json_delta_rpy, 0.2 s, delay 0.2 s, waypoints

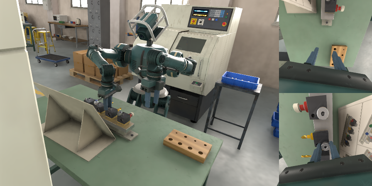R 551 -16 125, 0 1 -100, 100 -4 0, 26. L 603 253 244, 0 0 -100, -93 36 0, 46. Base. Camera 1327 496 631, -84 -35 -41, -41 91 6

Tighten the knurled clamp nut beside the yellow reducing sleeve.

{"right": {"position": {"x": -2.0, "y": -1.0, "z": -0.8}, "rotation": {"roll": -0.3, "pitch": 0.6, "yaw": -52.8}, "grip": 0.00}, "left": {"position": {"x": -0.7, "y": -0.4, "z": 0.3}, "rotation": {"roll": -0.3, "pitch": -0.3, "yaw": 0.2}}, "base": {"forward": 0.2, "left": 0.1, "turn_left": 0.0}}
